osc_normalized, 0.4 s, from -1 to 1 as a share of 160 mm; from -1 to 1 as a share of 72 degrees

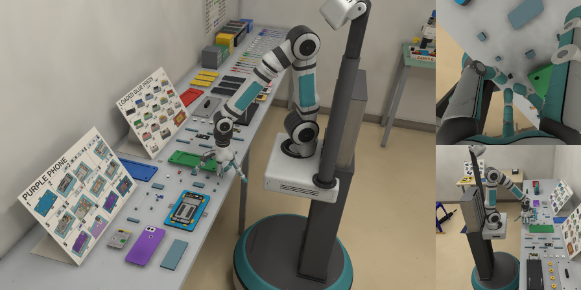R 349 142 32, 0 0 -100, 2 -100 0, 17, tips 0 -17 133, 113 -37 129, 10 13 133, -10 13 133, -107 -35 134. Base. Camera 19 1341 1033, 23 -79 -57, -96 -29 1

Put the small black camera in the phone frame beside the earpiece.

[0.011, -0.013, -0.118, 0.001, 0.001, 0.159, 0.78, 0.000, 0.000, 0.000, 0.000, 0.000, 0.000, 0.000, 0.000, 0.000, 0.000, 0.000, 0.000, 0.000, 0.000, 0.000, 0.000, 0.000, 0.000]
